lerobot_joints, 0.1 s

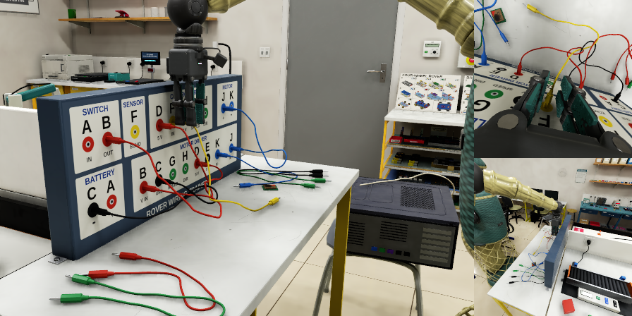R joints 128 13 51 92 -50 -66 57, 752 51 1071, -1 1 -100, -1 100 1, 24. Torso joints 635. Camera 224 888 1233, 42 -87 -25, -90 -44 1
{"j1.pos": 127.7, "j2.pos": 13.2, "j3.pos": 51.5, "j4.pos": 92.5, "j5.pos": -50.1, "j6.pos": -65.8, "j7.pos": 57.0, "grip.pos": 21, "t1.pos": 635.0}

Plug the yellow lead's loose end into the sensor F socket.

{"j1.pos": 130.3, "j2.pos": 14.4, "j3.pos": 52.2, "j4.pos": 96.7, "j5.pos": -49.7, "j6.pos": -65.6, "j7.pos": 59.7, "grip.pos": 21, "t1.pos": 635.8}
